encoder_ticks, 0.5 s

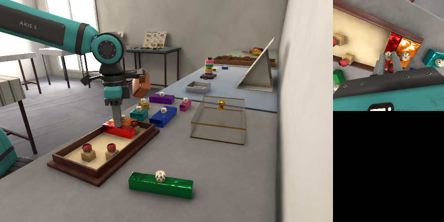R joints -35 -20 129 0 72 -3, 366 213 860, 0 -1 -100, -61 79 -1, 20. Camera 807 -220 1137, -47 79 -38, 86 51 -1
1648,1818,3511,2043,2863,2018,20

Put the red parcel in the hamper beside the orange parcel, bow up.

1649,1819,3512,2046,2861,2017,38
